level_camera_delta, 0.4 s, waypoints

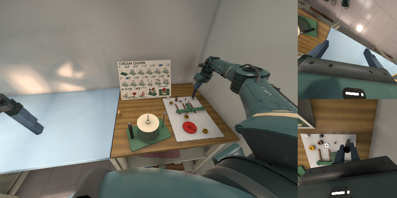R 369 430 638, -7 98 19, 94 0 34, 18. L -323 210 108, 0 100 0, -91 0 -42, 110. Base. Camera 1411, 0 66 75, 100 0 0

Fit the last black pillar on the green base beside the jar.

R476438475500500500482 L500500500 B500500500
